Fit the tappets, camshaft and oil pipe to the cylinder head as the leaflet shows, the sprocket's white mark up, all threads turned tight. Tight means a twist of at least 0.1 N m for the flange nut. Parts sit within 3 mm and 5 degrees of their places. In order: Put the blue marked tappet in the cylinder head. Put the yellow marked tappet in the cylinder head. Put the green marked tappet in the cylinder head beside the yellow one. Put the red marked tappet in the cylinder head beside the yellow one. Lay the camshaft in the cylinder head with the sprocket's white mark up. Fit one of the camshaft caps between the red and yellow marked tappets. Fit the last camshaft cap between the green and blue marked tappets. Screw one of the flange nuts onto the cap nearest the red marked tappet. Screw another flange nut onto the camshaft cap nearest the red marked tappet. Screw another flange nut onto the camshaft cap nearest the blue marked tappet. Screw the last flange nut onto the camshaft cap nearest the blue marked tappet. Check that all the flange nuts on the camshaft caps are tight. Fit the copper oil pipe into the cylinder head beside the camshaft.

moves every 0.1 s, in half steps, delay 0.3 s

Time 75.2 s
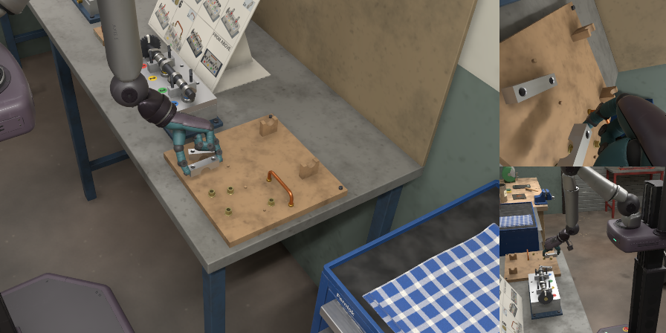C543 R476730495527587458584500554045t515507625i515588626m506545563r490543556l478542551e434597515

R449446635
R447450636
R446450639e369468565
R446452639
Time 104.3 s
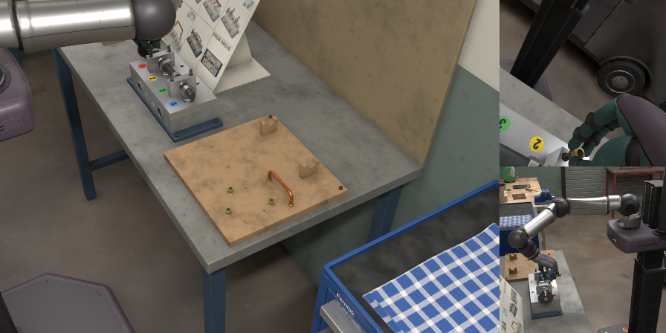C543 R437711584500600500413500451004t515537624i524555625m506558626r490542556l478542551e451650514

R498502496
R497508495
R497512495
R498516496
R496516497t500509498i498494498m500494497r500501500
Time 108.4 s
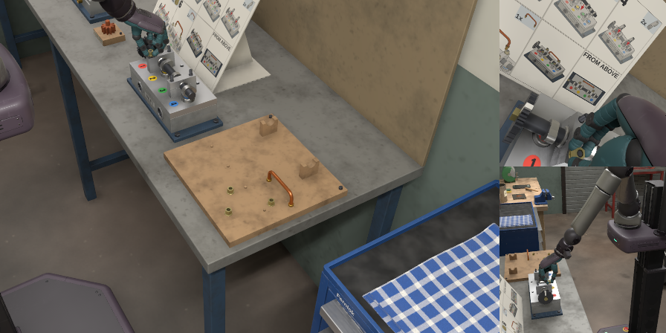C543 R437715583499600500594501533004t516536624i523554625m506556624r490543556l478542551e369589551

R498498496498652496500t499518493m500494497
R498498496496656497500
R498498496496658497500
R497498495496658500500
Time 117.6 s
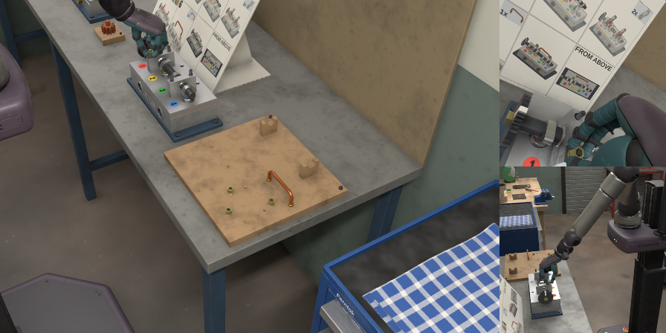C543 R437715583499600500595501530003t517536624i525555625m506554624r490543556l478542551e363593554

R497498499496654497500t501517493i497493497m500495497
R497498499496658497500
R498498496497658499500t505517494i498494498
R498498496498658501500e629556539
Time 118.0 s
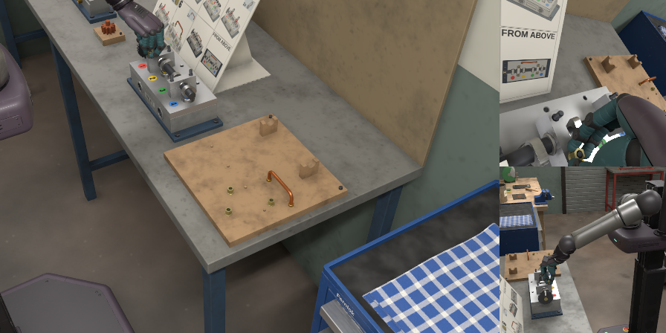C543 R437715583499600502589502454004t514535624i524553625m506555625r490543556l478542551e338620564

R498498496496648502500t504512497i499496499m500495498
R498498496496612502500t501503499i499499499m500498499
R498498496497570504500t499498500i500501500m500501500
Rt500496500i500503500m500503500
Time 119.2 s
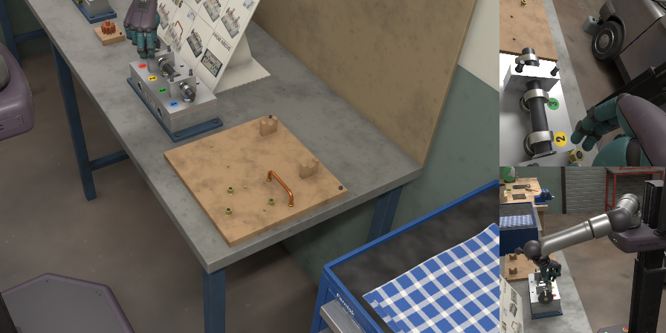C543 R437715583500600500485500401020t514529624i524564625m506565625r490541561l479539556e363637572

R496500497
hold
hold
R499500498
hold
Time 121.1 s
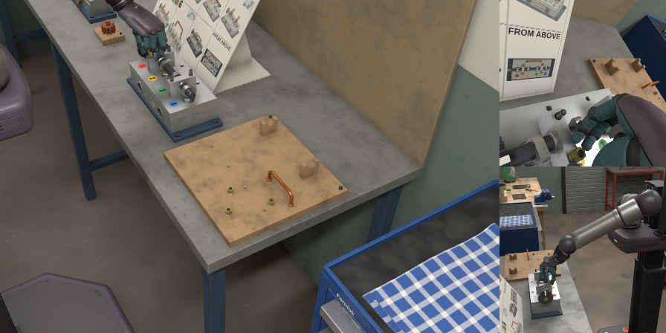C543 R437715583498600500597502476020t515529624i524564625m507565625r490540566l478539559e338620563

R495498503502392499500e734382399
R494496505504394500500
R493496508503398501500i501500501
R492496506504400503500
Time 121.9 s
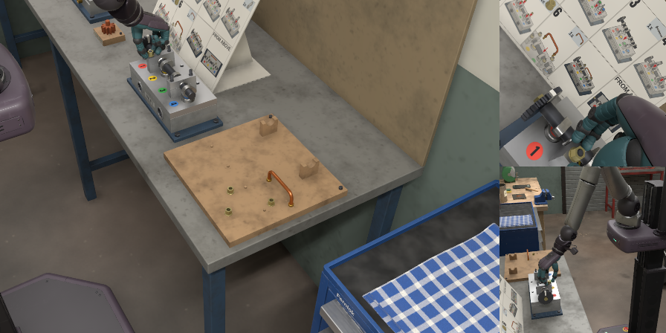C543 R437715583500600499566501575021t515529624i523566626m507565625r490540566l478539559e394583538

R503498496501438502500
R503498496501442502500
R507496496503442501500m499501501e664650300
R510494497502434499500
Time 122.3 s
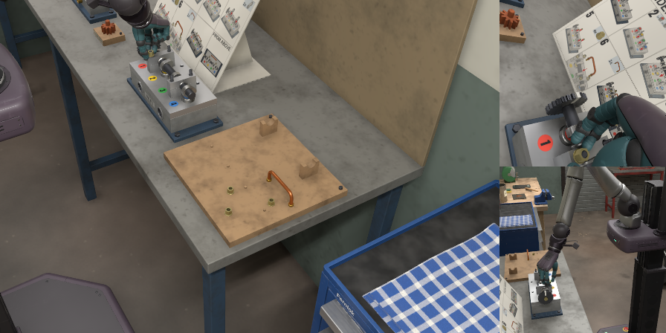C543 R436716583500600499523501597020t515529624i524564626m507564625r490540566l478539559e418584520

R510492497504424500500m500503502
R510492497503414501500
R507492496504396503500m501504502
R503494496501376502500m500501500
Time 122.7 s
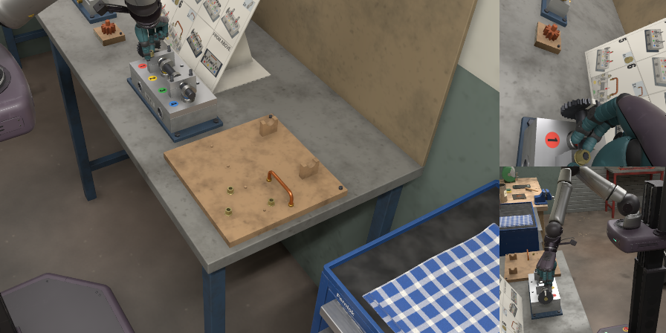C543 R436716583501600498490502599019t515529624i524564626m506562624r490540566l478539559e442602493

R501496497501356502500m500499499e521642552
R497498499501346502500
R497498499500342504500
R495498498499340503500e490538650
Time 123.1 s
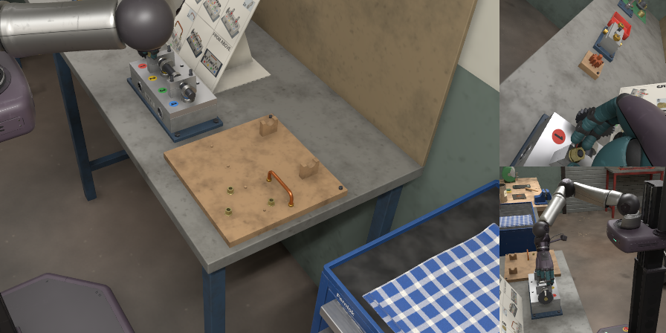C543 R437715583502600499440502580020t515529624i524564626m506566626r490540566l478539559e454633479

R495496498499340503500
R495496498498342501500
R497496499496374502500e469498622
R498496501496418500500
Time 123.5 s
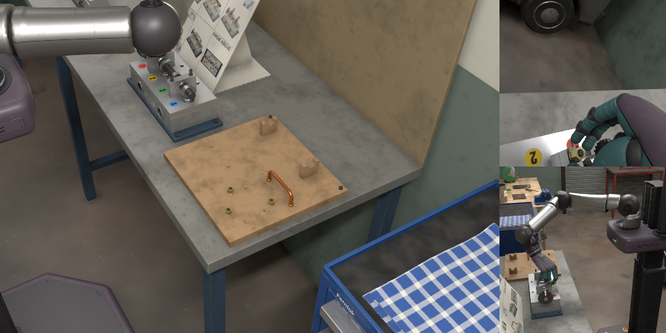C543 R437715583501600501401501510020t515529624i524564626m506565625r490540566l478539559e455646495

hold
R499498498t500502500i500496499m500498500
Rt500504500i500493499m500496500
Rt500504500m500496500
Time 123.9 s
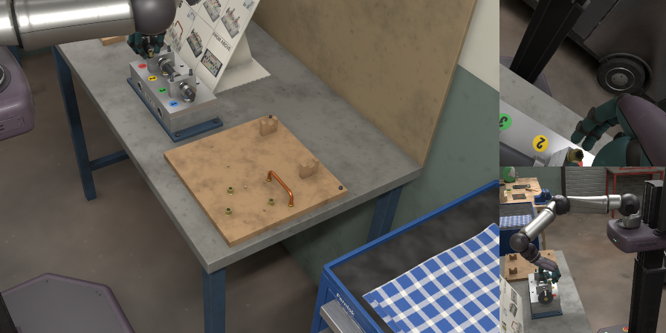C543 R437715583499600500414500450020t515529624i524564626m506565625r490540566l478539559e451647513

Rt500504500i500496500m500495500
Rt500502500i500496500m500495500
Rt500499500i500496500m500495500
Ri499500500m500495500
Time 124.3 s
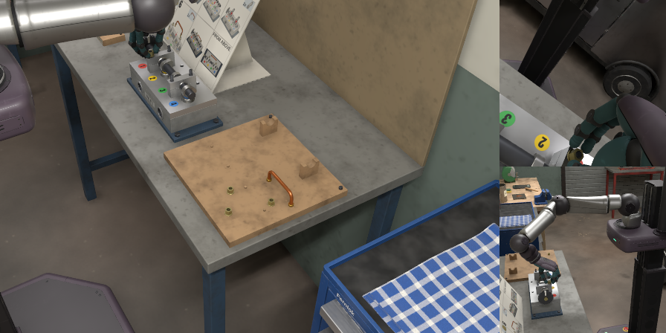C543 R437715583500600500416500446011t515533624i524558625m506561625r490540566l478539559e450647516

Ri499501500m500495500
Rt500502500i500499500m500499500
Rt501509498i499495499m500497498r500500499
Rt501514496i499492497m500495496r500500497l501500497
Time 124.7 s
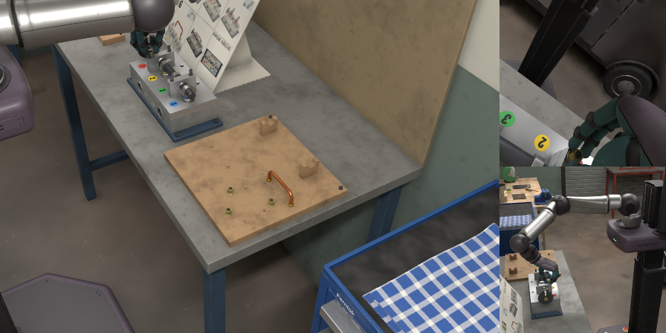C543 R437715583500600499416500446009t515532624i524556626m506555625r490540566l478539559e450646516

Rt501512496
R500498496502502499500i499492498m499493497r500500497
R500498496502534499500i498493498r500500497l501501498
R500500496502578499500l501501498
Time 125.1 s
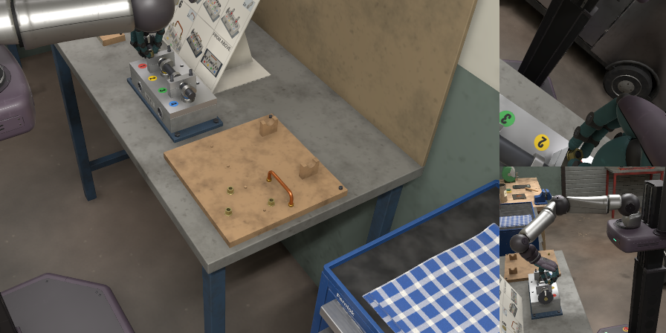C543 R437715583500600499416500446006t515534624i524556625m507555625r490540564l479539557e450647516

R501500497500620500500t502512497r500500497l500500498e528506395
R501500497500642500500l500500498
R501498497501654502500t503514496i498493497m500493496r500501497l500500498e523500352
R500498496503658501500t503516495i498491497m500492496l500501498
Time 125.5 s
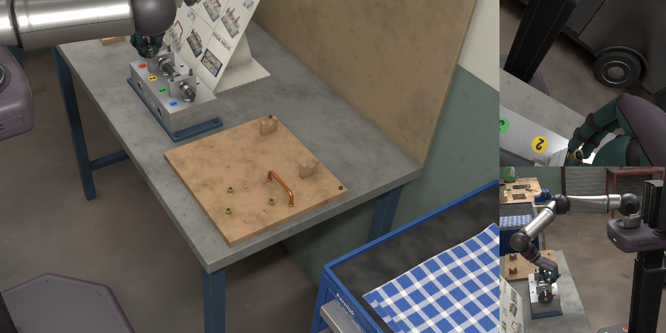C543 R437715583501600500406501465006t514534624i524555626m506555625r490540561l479540555e451646512

R500500496503660501500t503517494m500491495
R498500496503658501500i498490496m499492496r499501499l500501499e492416385
R498498496504644503500l500501499
R498500496504624503500t503516495r500501499
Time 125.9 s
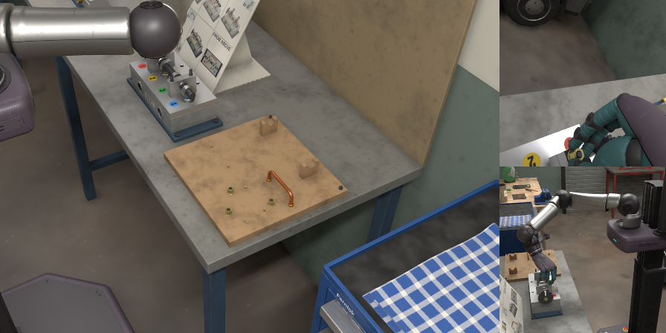C543 R437715583501600499409502541005t514535624i524555626m506555626r490541557l479540552e455646492

R496500497503608501500
R496502497503594501500
R494502496501578502500t502516494r500501499
R493502495501566502500
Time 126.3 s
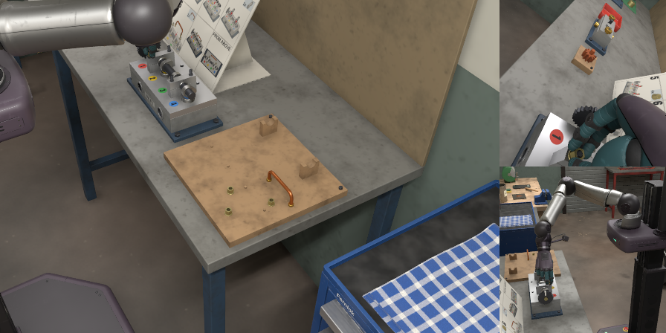C543 R437715583501600499461501592004t515536624i524554625m505555625r490542556l478542551e453631478

R495502494501558502500
R496498496500554500500
R498498496502554499500
R498498496500556500500
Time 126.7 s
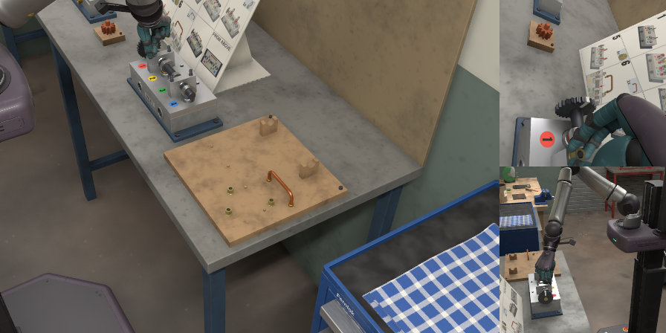C543 R437715583500600499502501600004t514535624i524554625m505554625r490543556l478542551e442601494

R498500496499566498500
R498500496499578498500
R498500496499588498500
R498500496499594498500
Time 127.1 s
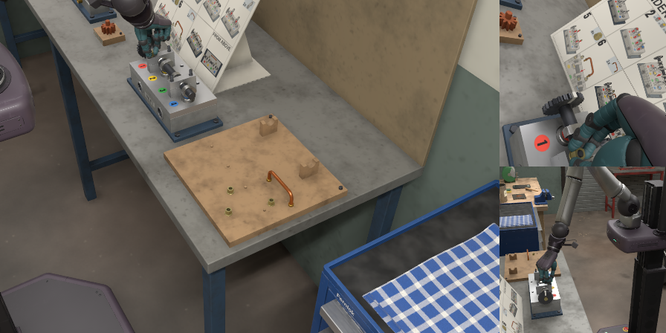C543 R437715583499600500527500596003t514536624i524554625m505555625r490543556l478542551e418584519

R498500496497600499500
R497500495497602499500
R497500495497608499500
R498500496499610498500e254632598
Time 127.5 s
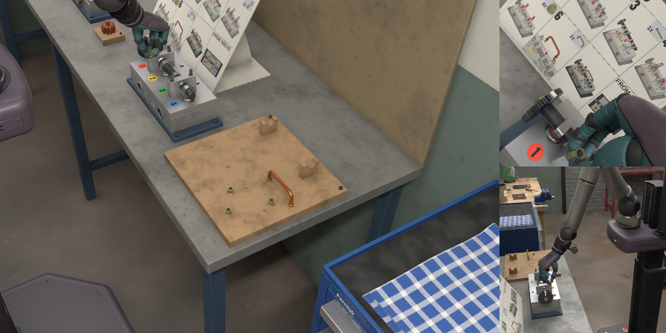C543 R437715583500600500564500577003t514536624i524554625m505555625r490543556l478542551e395582538

R498498496499616498500
R497498499501628497500
R497496499501642497500
R496496500499650498500
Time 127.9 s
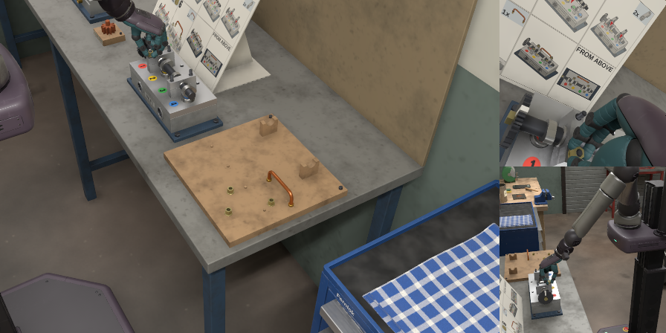C543 R437715583499600499597501524003t517536624i524555625m505553625r490543556l478542551e363593554

R496498500499656498500
R497498499497658499500
R498498496497658499500
R498498496497658499500e629554539
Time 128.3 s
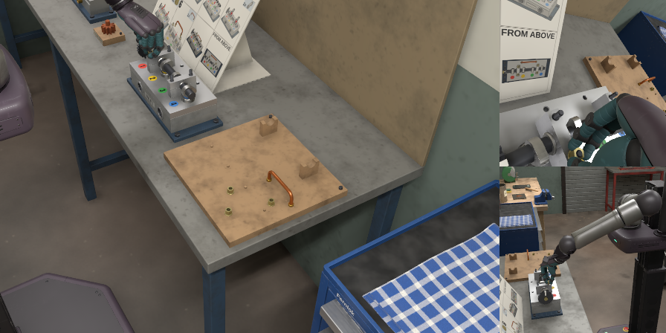C543 R437715583499600501589501454003t516536624i524555625m505554625r490543556l478542551e338620563

R498498496498648501500t501515495i498492497
R498498496496612502500t501510497i499497498m501497497r500499502l500499501
R498498496497570504500t500500499i500504499m501505499r500499503l501498505
Rt500494501i500509500m501509500r500499506l501497506
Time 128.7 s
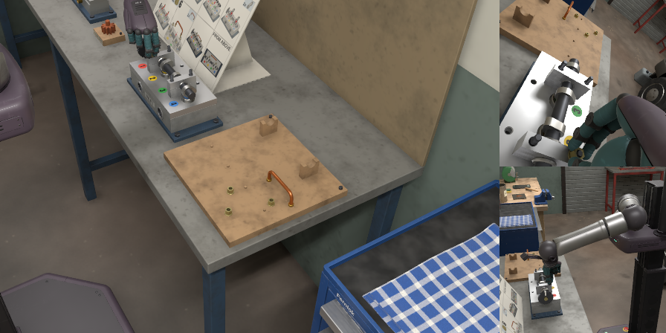C543 R437715583501600501526501403003t515536624i524554625m505554625r490543556l478542551e349634570

Rt501493501i500509500m501509500r500499505l501499506
Rt501494501i499506501l500500504
Rt500498500m500502500r500500502
Rr500500502
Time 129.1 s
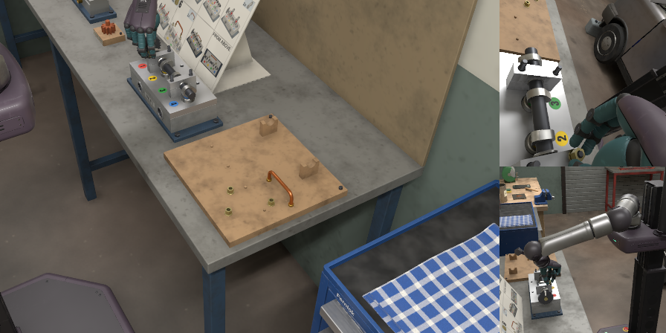C543 R437715583500600500487500401014t514532624i524561625m506561625r490541561l479539556e363636572

Ri500499500
R498500496500490500500r500500502
R498500496502450499500e449500496
R498498496502406499500
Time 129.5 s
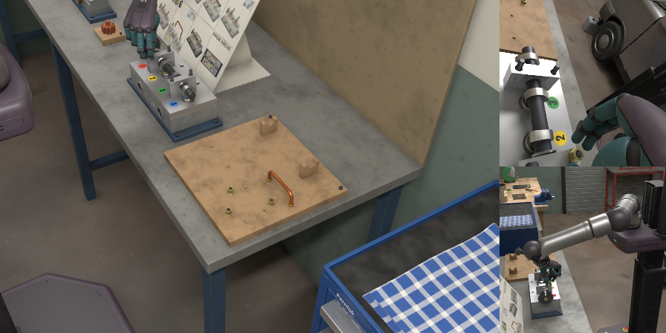C543 R437715583500600500486500401021t515529624i523565626m506565625r490541564l479539559e364636572

R498498496502368499500r500499501e373484478
R496496497499350498500
R498496496499342498500
R499496498498340496500
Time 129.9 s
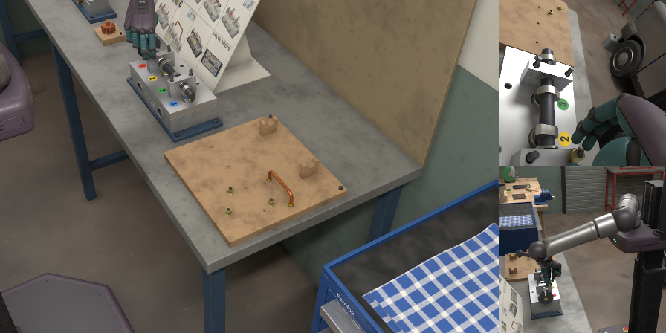C543 R437716583500600501512501401020t515529624i523564626m506565625r490541565l479539559e358636572

R500498496498340496500
R499498494498344496500
R497498495498356496500
R496498497499368498500
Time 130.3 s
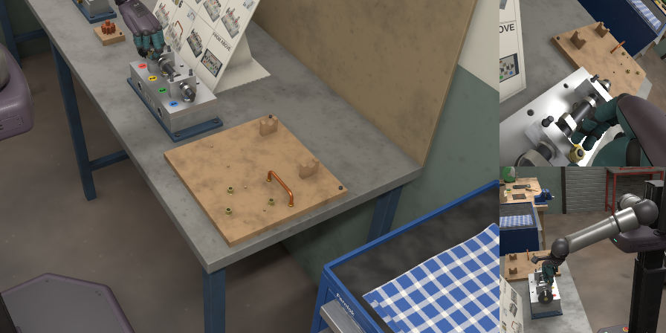C543 R437715583499600501574502433020t515529624i523564626m506565625r490540566l479539559e340628567

R495498503501378497500i501497499
R493496508504384498500
R491494513504388498500i501495499e731388394
R487494520504390500500i502494499e720422386
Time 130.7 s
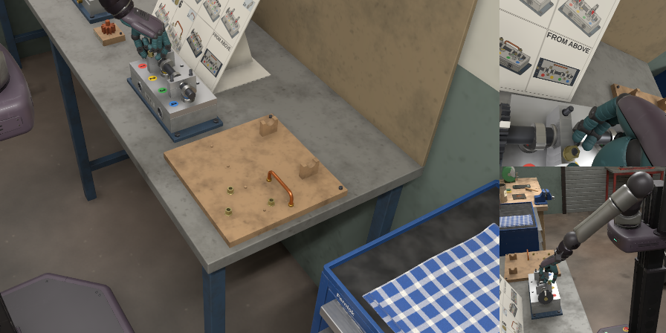C543 R438716581499600499599502510022t515529624i522567626m506565625r490540566l479539559e347605560

R484494521505394502500i503493498
R478494524505396502500i504492498
R475494526506398504500
R471494528505406502500i506494499
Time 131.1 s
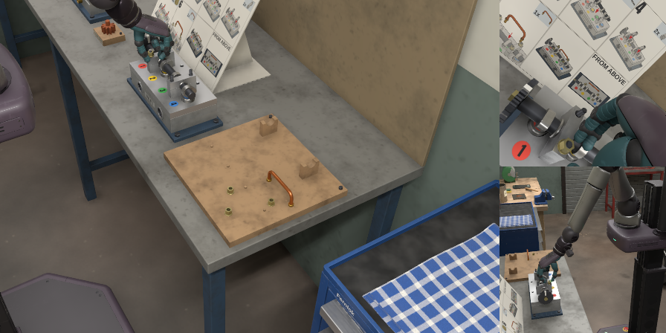C543 R440716579500600497579502561022t515529624i520568626m506565625r490540566l479539559e381586546

R466494526506416504500
R459494525506426504500i507496500
R453496523504432504500
R450496520504434504500i508499500
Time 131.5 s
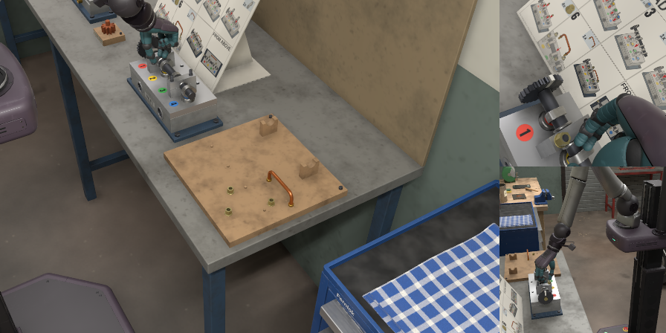C543 R442716579501600497543502590020t515529624i519563624m506565625r490540566l479539559e408583529

R448496521504436504500i509500500
R448494521504430504500i511501500e668700294
R450494520505420506500i512502501m501502501e645738312
R450492516504410507500i513504502e612748348
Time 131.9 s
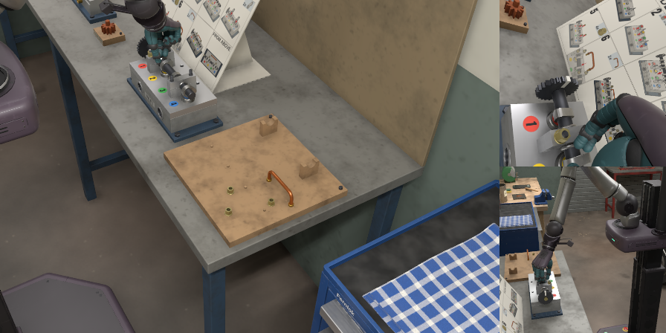C543 R443716580502600497514502599017t515529624i518560624m506563624r490540566l479539559e427588510

R493496499502404504500i504503501
R512494496503386505500i497502500
R510496497503366505500i495502500
R499496498502350504500e515624580
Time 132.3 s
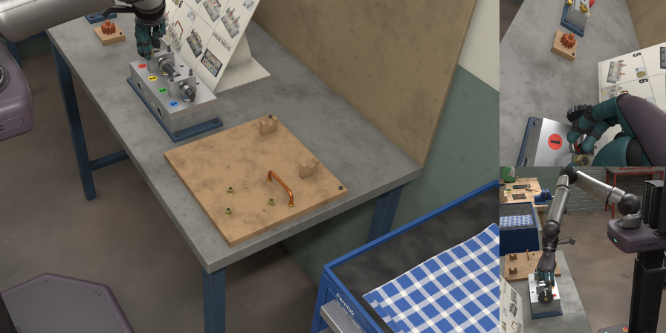C543 R434716584502600498473502596019t515529624i530562625m507564625r490540566l479539559e449615485

R495498498502342504500i497501500
R493498499501338502500
R495498498499338503500i499500500
R496498500498338501500e474504658
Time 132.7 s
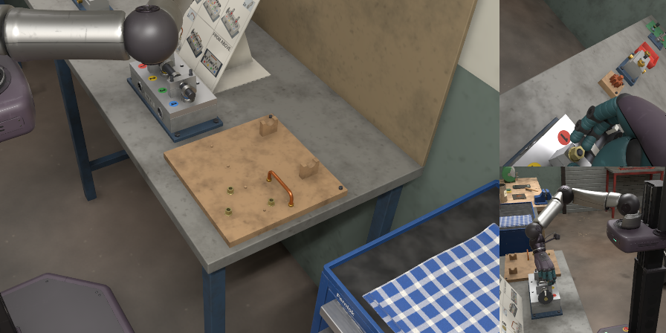C543 R437715583501600499426501567020t515529624i525564625m507564625r490540566l479539559e455642482

R496496500498354501500
R497496499497396499500
hold
hold
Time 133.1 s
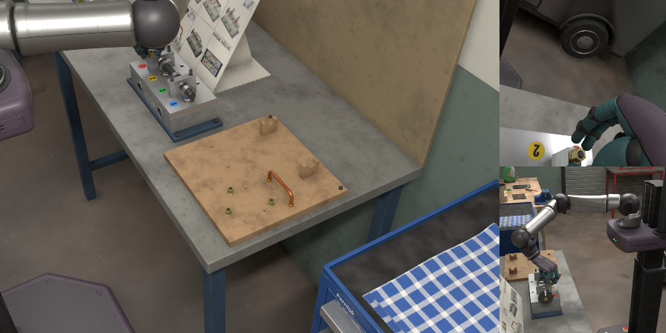C543 R437716583500600501401500489020t515529624i524565625m507564625r490540566l479539559e454648503

R501496497499490498500t500505500i500496500m500495500
hold
Ri500495500m500495500
Rt500499500i500495500m500495500
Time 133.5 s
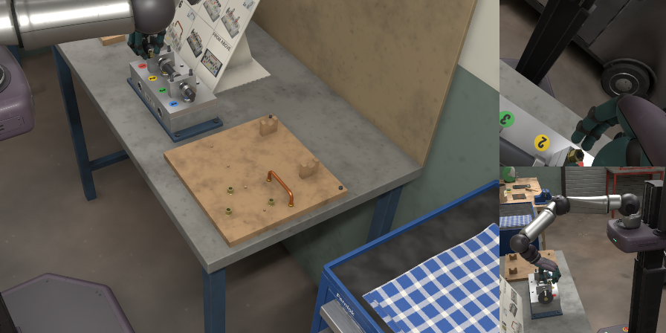C543 R437715583500600500415500447020t515529624i524564625m507564625r490540566l479539559e450647515

Ri500495500m500495500
Ri500495500m500495500
Ri500495500m499499500
Ri500494500
